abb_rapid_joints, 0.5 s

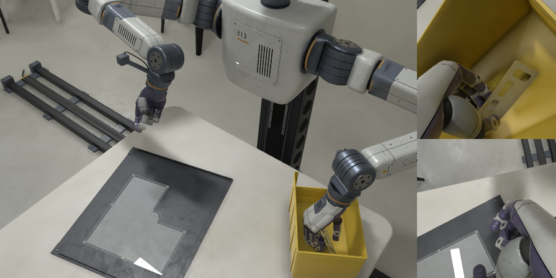R joints 112 36 -105 125 -96 89 44, 486 -130 155, 68 26 -69, -39 -67 -63, 34, tips 15 13 110, 15 80 110, 6 44 74, -10 40 66, -22 39 59. L joints 105 93 -114 126 79 -67 -25, 382 410 41, -6 44 -89, -55 73 40, 19, tips 15 -30 125, 21 -64 125, 4 -64 125, -12 -65 122, -27 -66 110. Torso joints 553. Camera 1018 560 959, -55 -46 -70, -63 77 -1
T_ROB_R: MoveAbsJ [111.8,36.3,-105.5,124.8,-95.6,88.8,43.7], vmax, fine, tool0;
T_ROB_R: g_MoveTo 34.1;
T_ROB_R: Set_thumb [15.4,12.8,109.8];
T_ROB_R: Set_index [15.3,80.0,110.1];
T_ROB_R: Set_middle [6.1,43.8,73.7];
T_ROB_R: Set_ring [-9.8,40.3,66.0];
T_ROB_R: Set_little [-21.6,39.2,59.1];
T_ROB_L: MoveAbsJ [105.2,92.9,-114.2,125.6,79.2,-66.8,-25.2], vmax, fine, tool0;
T_ROB_L: g_MoveTo 19.0;
T_ROB_L: Set_thumb [15.5,-29.9,124.5];
T_ROB_L: Set_index [20.9,-63.8,125.4];
T_ROB_L: Set_middle [4.0,-63.9,125.3];
T_ROB_L: Set_ring [-12.2,-64.5,122.0];
T_ROB_L: Set_little [-27.1,-66.1,109.6];
Set_torso [553.2];

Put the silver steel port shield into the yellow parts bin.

T_ROB_R: g_MoveTo 34.9;
T_ROB_R: Set_thumb [15.4,12.6,109.8];
T_ROB_R: Set_index [15.0,80.0,110.0];
T_ROB_R: Set_middle [6.1,43.9,73.6];
T_ROB_R: Set_ring [-9.8,40.6,66.3];
T_ROB_R: Set_little [-21.4,39.2,59.1];
T_ROB_L: MoveAbsJ [110.6,93.4,-104.1,125.7,88.8,-79.5,-26.7], vmax, fine, tool0;
T_ROB_L: g_MoveTo 19.1;
T_ROB_L: Set_thumb [15.4,-29.9,124.5];
T_ROB_L: Set_middle [4.1,-64.3,125.3];
T_ROB_L: Set_ring [-12.3,-64.6,122.0];
T_ROB_L: Set_little [-27.0,-66.3,109.6];
